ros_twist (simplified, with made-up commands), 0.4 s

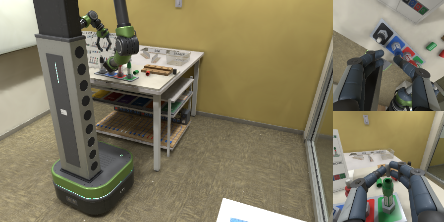R 394 -67 928, 98 -21 -2, -21 -98 7, 6, tips 0 -13 146, 12 10 147, -12 10 147. L 400 150 961, 0 0 -100, 57 -82 0, 20, tips 0 20 146, 12 -18 147, -12 -18 147. Base. Camera -1124 -1146 1437, 80 40 -45, 46 -89 2

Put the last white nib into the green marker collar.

right_twist: {linear: {x: -0.001, y: 0.003, z: -0.001}, angular: {x: 0.00, y: 0.00, z: 0.00}}
right_gripper: {position: 0.000}
right_thumb: {thumb_x: 0.000, thumb_y: 0.000, thumb_z: 0.000}
right_index: {index_x: 0.000, index_y: 0.000, index_z: 0.000}
right_middle: {middle_x: 0.000, middle_y: 0.000, middle_z: 0.000}
left_twist: {linear: {x: 0.000, y: 0.000, z: 0.000}, angular: {x: 0.00, y: 0.00, z: 0.00}}
left_gripper: {position: 0.021}
left_thumb: {thumb_x: 0.000, thumb_y: 0.000, thumb_z: 0.000}
left_index: {index_x: 0.000, index_y: 0.000, index_z: 0.000}
left_middle: {middle_x: 0.000, middle_y: 0.000, middle_z: 0.000}
cmd_vel: {linear: {x: 0.000, y: 0.000}, angular: {z: 0.000}}
